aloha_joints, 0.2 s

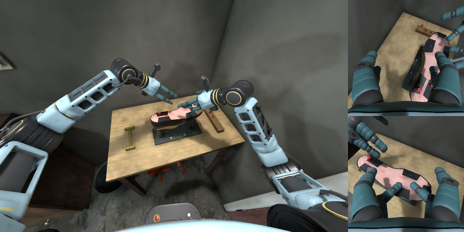R joints 27 30 -17 122 49 -82 89, 533 -123 230, 58 49 -65, 65 -76 0, 112, tips 19 -66 131, 19 66 131, -19 17 131, -19 -17 131. L joints 73 30 -65 91 -106 64 -87, 593 4 247, 40 -55 -73, -80 -60 1, 112, tips 19 66 131, 19 -66 131, -19 -66 131, -19 63 132. Torso joints 701. Base. Head -5 49. Camera 132 -7 599, 66 -5 -75, -8 -100 0
[1.282, 0.530, -1.129, 1.594, -1.851, 1.112, -1.522, 1.00, 0.019, 0.066, 0.131, 0.019, -0.066, 0.131, -0.019, -0.066, 0.131, -0.019, 0.063, 0.132, 0.470, 0.527, -0.293, 2.125, 0.852, -1.434, 1.561, 1.00, 0.019, -0.066, 0.131, 0.019, 0.066, 0.131, -0.019, 0.017, 0.131, -0.019, -0.017, 0.131, 0.701, 0.000, 0.000, 0.000, -0.082, 0.849]

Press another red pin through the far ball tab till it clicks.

[1.335, 0.415, -1.142, 1.429, -1.841, 1.131, -1.570, 1.00, 0.019, 0.066, 0.131, 0.019, -0.066, 0.131, -0.019, -0.066, 0.131, -0.019, 0.066, 0.131, 0.436, 0.602, -0.162, 2.060, 0.902, -1.404, 1.510, 1.00, 0.019, -0.066, 0.132, 0.019, 0.066, 0.131, -0.019, 0.017, 0.130, -0.019, -0.017, 0.130, 0.701, 0.000, 0.000, 0.000, -0.081, 0.849]
